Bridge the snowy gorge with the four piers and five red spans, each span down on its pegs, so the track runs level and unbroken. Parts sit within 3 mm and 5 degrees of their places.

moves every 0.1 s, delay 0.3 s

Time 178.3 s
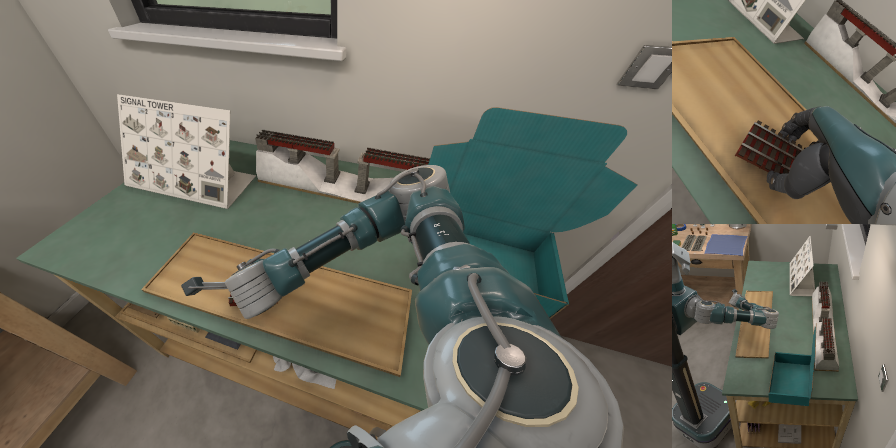C546 R452643330482598498490500599044t515518624i524578625m507576625r490541558l478541553e537578339 E458546

R520477542501505500500e531481497
R520478544501505500500r500502499
R521479544501506500500
R521480544501506500500
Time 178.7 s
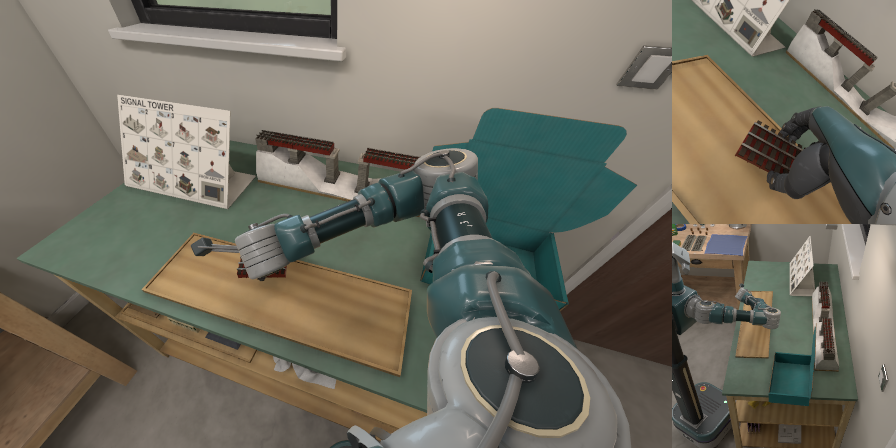C546 R458631344482598500496499600044t515518624i524578625m507576625r490542557l478542551e546570339 E458546

R522480544501505499500
R522480544501505500500
R522480544501505500500
R522480543501505500500e511491496
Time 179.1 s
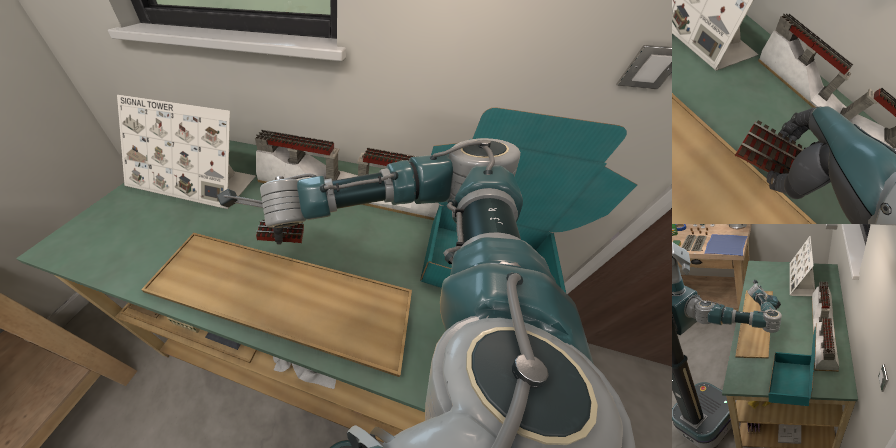C546 R467623364483598502504498600044t515518624i524578625m507576625r490543556l478542551e557564337 E458546

R522480543501505500500e508491497
R522480543501505500500e505494498
R523481543501505500500e503495499
R524482544501505500500e501494500
